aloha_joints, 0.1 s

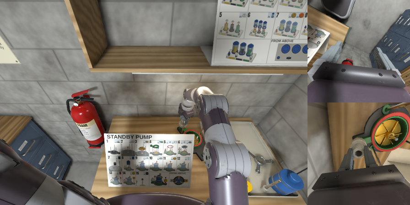R joints 0 52 15 61 0 51 -111, 581 -184 111, 1 0 -100, -93 -36 -1, 31. L joints 69 -10 22 136 0 32 -52, 136 388 215, 0 -1 -100, -30 95 -1, 94. Torso joints 804. Base. Camera 24 3 805, 72 1 -69, 1 -100 0
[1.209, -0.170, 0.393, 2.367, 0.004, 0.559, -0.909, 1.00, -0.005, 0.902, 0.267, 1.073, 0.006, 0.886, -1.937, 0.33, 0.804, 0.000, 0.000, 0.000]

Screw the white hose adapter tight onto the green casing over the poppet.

[1.207, -0.173, 0.391, 2.369, 0.004, 0.560, -0.908, 1.00, -0.001, 0.911, 0.268, 1.067, 0.011, 0.890, -1.482, 0.23, 0.804, 0.000, 0.000, 0.000]
